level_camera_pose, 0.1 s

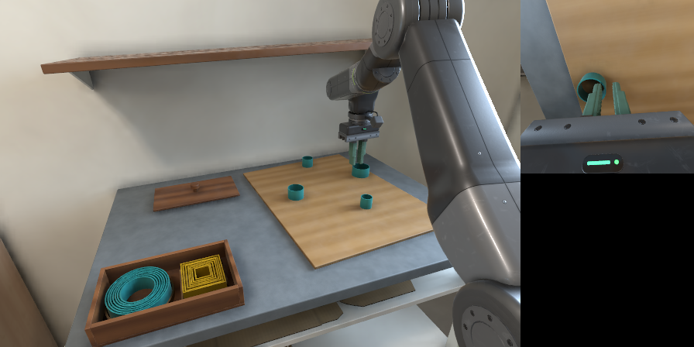R 281 366 846, 0 100 0, -96 0 -29, 17. Base. Camera 437, -2 42 91, 100 5 0
R570591462500600500404500471017 B500500500

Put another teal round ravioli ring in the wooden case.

R576592467501600500404501471017
